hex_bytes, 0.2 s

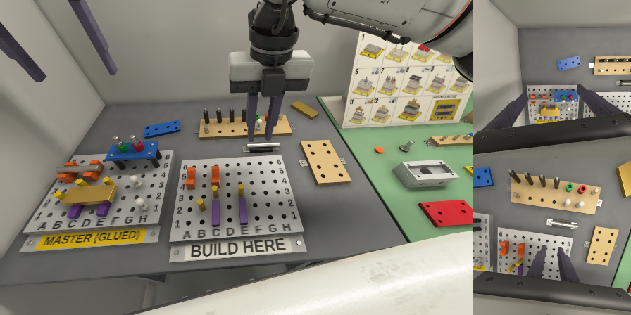R 52 277 291, 0 100 -1, 100 0 7, 29. L -333 167 365, 0 100 0, 98 0 21, 128. Base. Head -12 51. Camera 1253, 0 78 63, 100 0 0

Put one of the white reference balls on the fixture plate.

A0D907801800800800C69800800800800800800000800800800800800
